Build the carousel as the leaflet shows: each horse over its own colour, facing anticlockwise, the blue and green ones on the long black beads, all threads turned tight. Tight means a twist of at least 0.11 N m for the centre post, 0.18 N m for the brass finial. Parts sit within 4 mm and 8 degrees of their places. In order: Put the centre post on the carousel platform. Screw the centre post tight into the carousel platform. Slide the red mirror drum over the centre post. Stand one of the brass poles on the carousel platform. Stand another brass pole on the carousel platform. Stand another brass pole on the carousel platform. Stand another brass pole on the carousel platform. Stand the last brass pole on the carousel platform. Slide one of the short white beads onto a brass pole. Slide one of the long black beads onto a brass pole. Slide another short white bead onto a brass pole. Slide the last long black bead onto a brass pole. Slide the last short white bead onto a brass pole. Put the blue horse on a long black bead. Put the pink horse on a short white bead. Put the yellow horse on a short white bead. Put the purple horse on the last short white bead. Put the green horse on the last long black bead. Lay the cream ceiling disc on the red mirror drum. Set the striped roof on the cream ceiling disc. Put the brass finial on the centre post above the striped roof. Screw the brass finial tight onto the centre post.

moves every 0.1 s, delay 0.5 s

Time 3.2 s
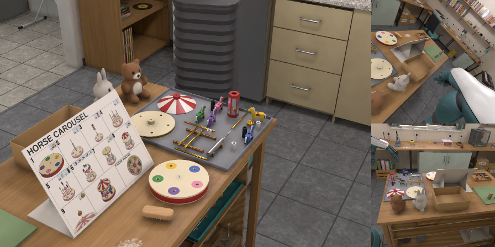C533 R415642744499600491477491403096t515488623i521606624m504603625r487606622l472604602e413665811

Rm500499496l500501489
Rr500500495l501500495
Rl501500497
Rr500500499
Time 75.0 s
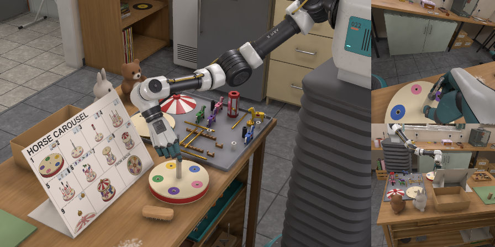C533 R492735572533594511533500405015t515526624i515568625m507543574r490540566l479539559e539679616

R504498501t500503500i500498500
Rt500505500i500495500
R504498500500501500500t500505500
Rt500505500i500495500
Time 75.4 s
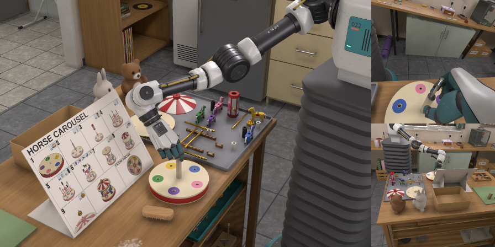C533 R492735572530594517549500413015t515526624i515568625m507543574r490540566l479539559e536670607

R502498501500503500500t499504500i500495500
R502498501500505500500t499499500i500495500
R502498502500513500500t500502499i500498499
R502498502500521500500t501508497i501492497m500500499r500500499l500500499
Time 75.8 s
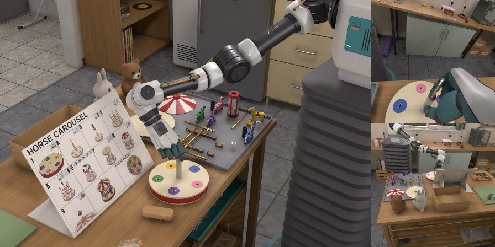C533 R493735572529594517549500413011t515528624i516566626m507543574r490540566l479539559e537672608

R502498503500526500500t501515496i502488496m500500497r500500497l500500497
R501498503499528500500t502517495i503484495
R501498503500533500500m500500497r500500497l501500497
R502498503500541500500t503514495i502484494m500500497r500500497l501501498
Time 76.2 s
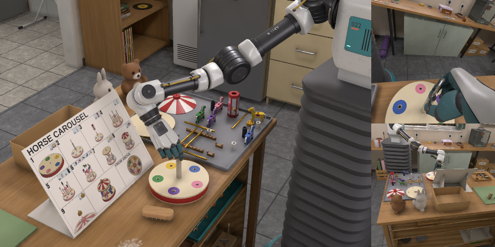C533 R493735572530594516545500411006t515531625i515562626m507543574r490540566l479539559e537674610

R502498503500547500500m500500497l501501498
R503498503499548500500t504514496m500500497r500500497l500500498
R503498503500547500500
R504498503500547500500m500500497r500501497l500500498
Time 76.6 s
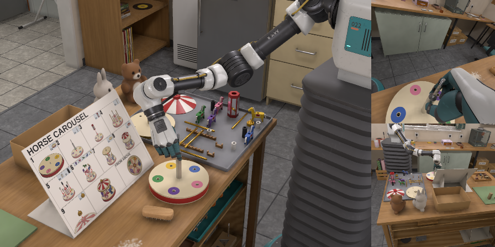C533 R493735572534594504510500400004t514534624i516561626m507543571r490540563l479539557e544687631

R504498502500547501500
R504498502500546501500m500500497l500501498
R504498501500547501500m500501498r499501498
R504498501500548501500
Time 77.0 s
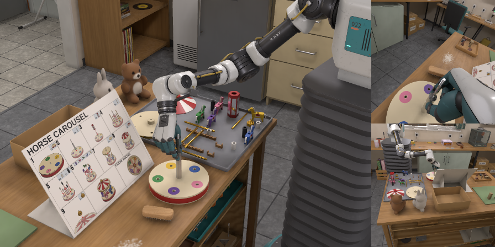C533 R493735572531594486458501409004t514534624i515561626m507544568r490540560l479540554e552692648

R505498501500550501500
R505498500501552500500m500501499r500502499l500501499
R505498500501555500500
R505498499501558500500
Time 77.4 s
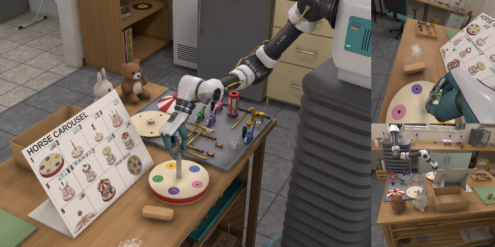C533 R493735572517594471413501452003t514534624i515562626m507544565r491541558l479540552e566700653

R505498498501560500500
R504498497501561500500
R504498497501561500500
R503498496501559500500
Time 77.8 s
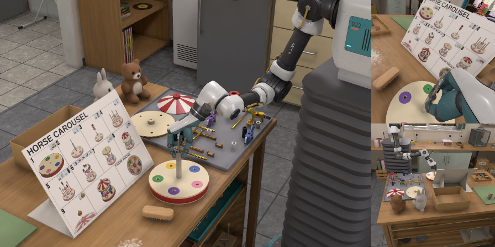C533 R494735573495594466401500516004t516534624i515562626m507545563r490542556l478541551e581709636

R503497497501554500500
R502497498500539500500
R502497499500523500500
R502497500500510500500
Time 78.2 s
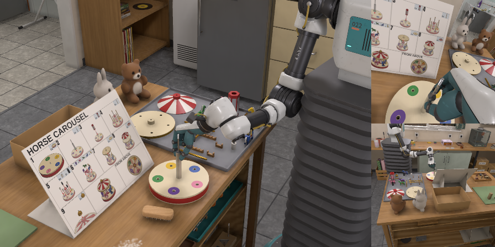C533 R494736572472594480443501582005t517533624i515561625m507545563r490543556l478541550e583708610

Rt501515495
hold
hold
Rt500509497i501491497
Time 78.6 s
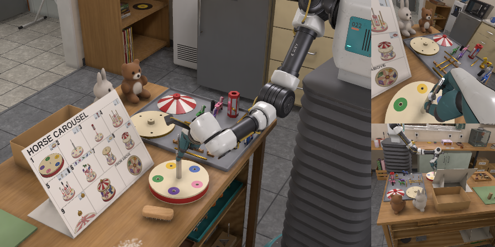C533 R494736572466594504510500599005t516533624i515561625m507545563r490543556l478541550e571696593

R502497500499498500500t500502500i500498500
R502498500499496500500t500498500i500502500
R502498501500491500500t500497500i500504500
R502499502500474500500t500494499i500506499m500500502r500499501l500499501
R501498503500456500500t499495500m500501504r500499502l500499503
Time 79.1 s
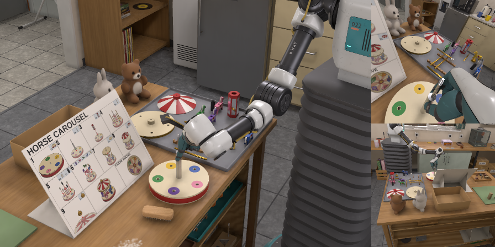C533 R494735572466594507519500598005t516533625i516560625m507545563r490543556l478541550e569693591

R501499504500445500500t499497500m500499505r500498506l501498506
R500497504500443501500m499498508r500499504
R499498503500442501500i500500501m499497505r500499506
R498498503500441501500m500499505r500499505l500500502
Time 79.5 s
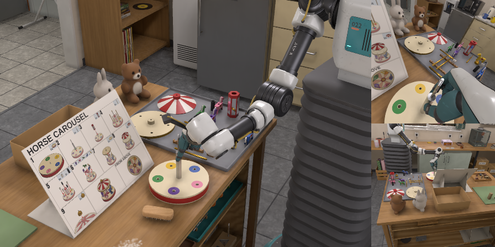C533 R494735572466594503510500599010t516530625i516563625m507545563r490543556l478541550e570695592

R498498502500442501500l500500502
R497498501500442501500
R497498500500445500500m500501501r500500501l500500502
R498498499500447500500
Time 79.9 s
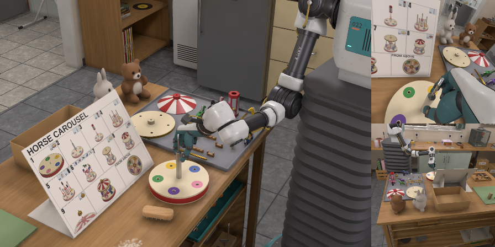C533 R494735572473594480441501581015t515526625i515568625m506544570r490541561l479539556e582707608

R498498498499450499500
R498499498499452499500
R497499499500453499500l501500500
R497498499500453500500
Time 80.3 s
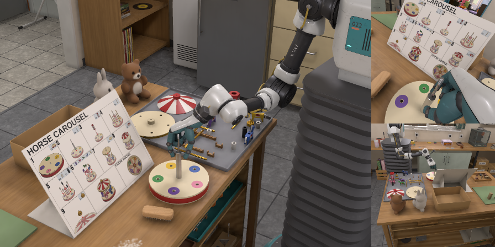C533 R493735573494594467401500516015t515526625i515568626m507543573r490540566l478539558e582710633

R497498498500454500500
R498498497500454499500
R498497497500453499500
R499497496499453499500
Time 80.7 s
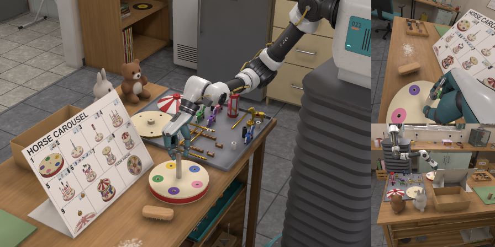C533 R494736572517594471413500450015t515526625i515568626m507544574r490540566l478539559e568701652

R501497496499456500500
R502497497500459500500
R502497498500463501500
R502497498500471500500
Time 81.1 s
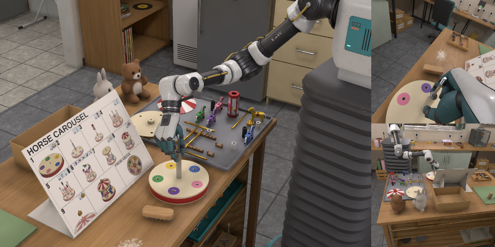C533 R493736573531594487460501408015t515526625i515568626m507544574r490540566l479539559e553693649

R503497499500480500500
hold
R502498501501497501500
hold
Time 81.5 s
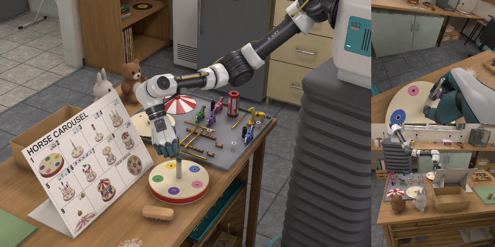C533 R493736572534594506517500401015t515526625i515568626m507544574r490540566l479539559e543686628

hold
R502499500t500504500i500495500
Rt500506500i500494500
R502499500500501500500i500493500
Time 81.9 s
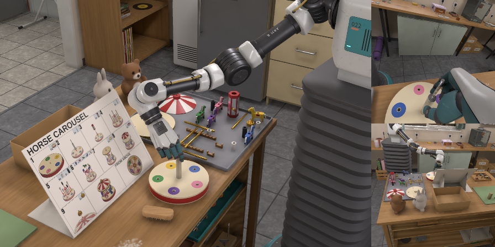C533 R493735572532594513540500408015t515526625i515568626m507544574r490540566l479539559e538677613

Rt500505500i501493500
R502498501500503500500t499500500i501493500
R502498501500506500500t500504499i501495498
R501499502500516501500t500510497i501490496m500500498r500500498l500500498
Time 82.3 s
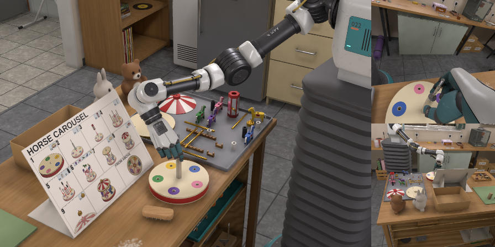C533 R493735572531594514540500408012t515528625i515565626m507544574r490540566l479539559e538677613

R501499504500526501500t502517495i502485494m500500497r500500497
R502498504500533500500m500500497l501500497
R502498504500539500500t502515495i503484494m500500497r500500497
R502498504500546500500m500500497r500500497l501501498
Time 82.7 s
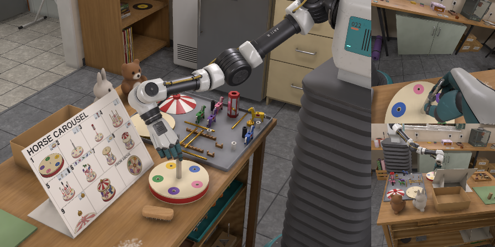C533 R493735571532594513536500407007t515530625i516560627m507544574r490540566l479539559e539678614

R503498504499549500500m500500497r500500497l500500498
R503498503499549500500m500500497r500500497l500500498
R504498502499548501500
R504498502500548501500t503513496m500500497r500501497l500501498
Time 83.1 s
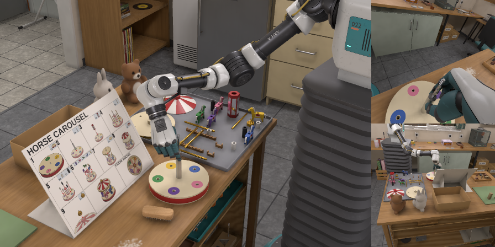C533 R493736572534594502503501400004t514533624i515560626m507544571r490540563l479539557e543686628

R504498501500547501500
R504498501500547500500t504512496m500500497l500501498
R505498501500549500500t504513496r499501499
R505498500500549501500
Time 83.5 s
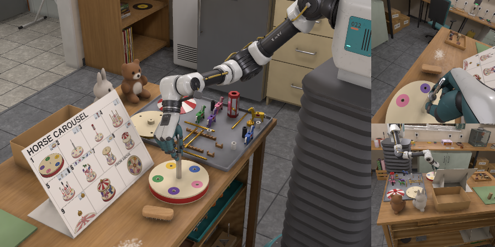C533 R493736572528594481442501419004t514534624i516561626m507544567r490540560l479540554e554693650

R505497500500539501500
R504497499500527501500m500501499r500501499l500501499
R502497500500514500500
R502497500501506500500
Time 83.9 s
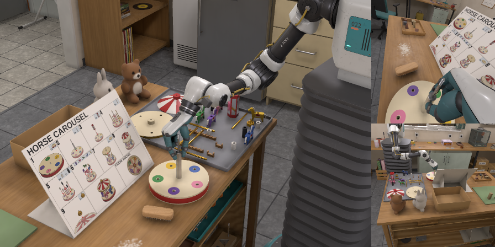C533 R493736573511594468405501469004t514533624i516561626m507544564r491541557l479541552e568702651

hold
hold
R501498500500501500500
R501498500500503500500t505520492i504474489r500501500
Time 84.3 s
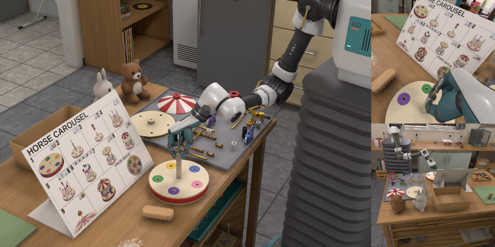C533 R493736572494594466401500517004t515534624i516561626m507545563r490542557l478541551e581709637

R502498499500508500500t506527489i505469485
R502498499500513500500
R503498499500516500500t506528488i506469485
R503498499501518500500t507528488
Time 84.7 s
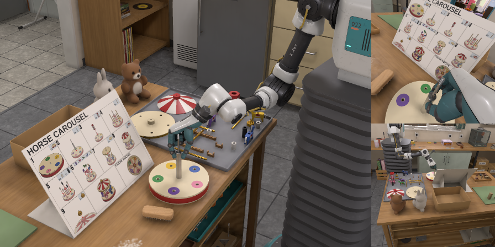C533 R493736573493594467402500519005t515534624i516561626m507545563r490542556l478542551e582710635

R503498499501518500500
R503498500500517500500
R503498500500517500500
R503498500500517500500
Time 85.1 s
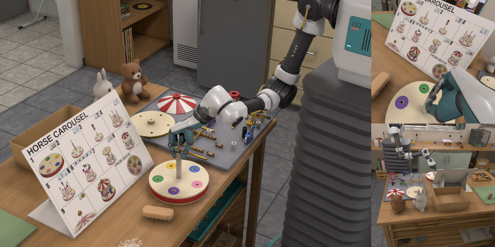C533 R493736572489594467405500531004t514534624i516560626m507545563r490543556l478542551e583710632

R502498500501512500500
Rt510528488
hold
hold
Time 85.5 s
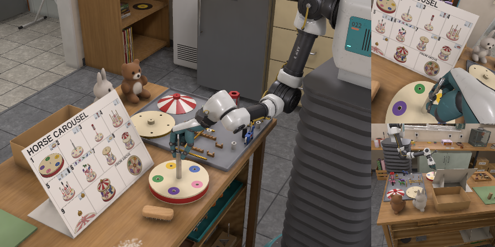C533 R493736572482594470414500552004t513534624i517560626m507545563r490543556l478542551e585710624

R502498501500500500500t506515495i502483494
R502498501500499500500t499500500i500500501
R502498501500497500500t500498500i500502500
R501498500501496500500t500496500i500504499
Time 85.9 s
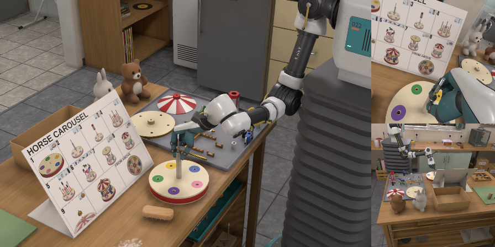C533 R493736572478594473422500562004t512534624i517560626m507545563r490543556l478542551e585710618

R501498500500495500500t501493500i499506499m500499503r500499502l500499501
R501498500500493500500t502494500i499506499m500499506r500498504l501497503
R501498500500489500500i499503500r500499503l501498505
R500498500500487500500t502499501i499500500m499500506r500499506
R500498500500490500500m499500506l500500502
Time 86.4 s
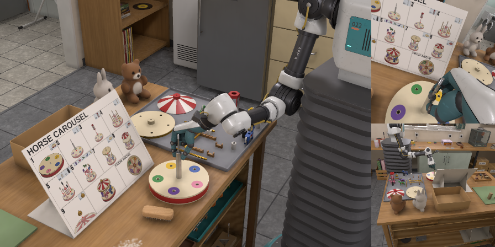C533 R494736572479594473421500561006t512532624i517562627m507545563r490543556l478542551e585710619

Rr500499505l500500503
Rr500500502
Rr500500502l500500503
Rm500500501
